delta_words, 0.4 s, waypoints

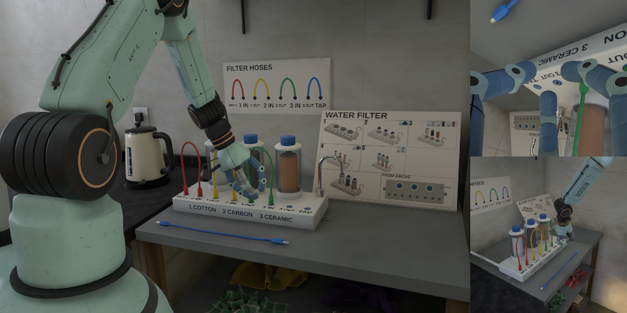R 27 378 1005, 44 90 -2, 2 1 100, 27, tips 0 -22 146, 18 11 146, -19 11 147. Base. Camera 495, -2 27 96, 100 6 0

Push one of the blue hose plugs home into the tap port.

R right 14 down 23 near 37 tipnear 25 ccw 28 tipright 2 open 1i500500500m500500500 B500500500
